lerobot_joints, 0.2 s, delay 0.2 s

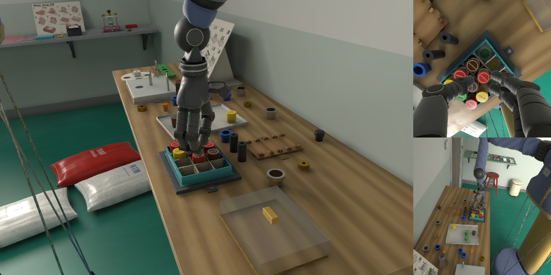R joints 88 57 -123 127 -61 -22 -53, 497 -323 78, 0 0 -100, -88 -47 0, 33, tips 0 -28 177, 15 27 179, -15 26 178. Torso joints 885. Camera 92 -931 460, 52 73 -45, 80 -60 -4
{"j1.pos": 87.8, "j2.pos": 56.9, "j3.pos": -123.3, "j4.pos": 127.1, "j5.pos": -61.4, "j6.pos": -21.5, "j7.pos": -52.9, "grip.pos": 22, "thumb_x.pos": 0.0, "thumb_y.pos": -28.4, "thumb_z.pos": 177.2, "index_x.pos": 15.2, "index_y.pos": 27.5, "index_z.pos": 178.9, "middle_x.pos": -15.2, "middle_y.pos": 26.4, "middle_z.pos": 178.2, "t1.pos": 885.3}

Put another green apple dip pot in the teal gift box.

{"j1.pos": 89.9, "j2.pos": 49.2, "j3.pos": -121.6, "j4.pos": 125.9, "j5.pos": -63.4, "j6.pos": -18.6, "j7.pos": -49.4, "grip.pos": 23, "thumb_x.pos": 0.0, "thumb_y.pos": -29.0, "thumb_z.pos": 176.4, "index_x.pos": 15.2, "index_y.pos": 28.4, "index_z.pos": 178.1, "middle_x.pos": -15.2, "middle_y.pos": 27.5, "middle_z.pos": 177.4, "t1.pos": 885.3}
